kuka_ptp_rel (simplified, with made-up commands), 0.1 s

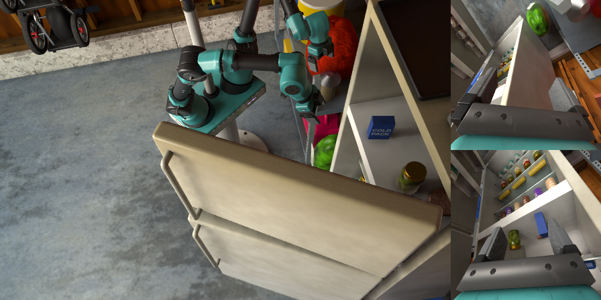R joints -35 30 72 -17 62 10, 658 8 532, 38 28 -88, -46 89 8, 74. L joints -19 0 115 -26 62 30, 467 271 438, 20 1 -98, -3 100 1, 94. Camera 1133 -679 1742, -43 25 -87, 68 72 -13

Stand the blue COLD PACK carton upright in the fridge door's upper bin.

R: PTP_REL {A1 0.18, A2 2.16, A3 -1.53, A4 0.36, A5 -2.26, A6 -2.53}
L: PTP_REL {A1 0.17, A2 -0.10, A3 -0.04, A4 0.40, A5 0.29, A6 -0.60}
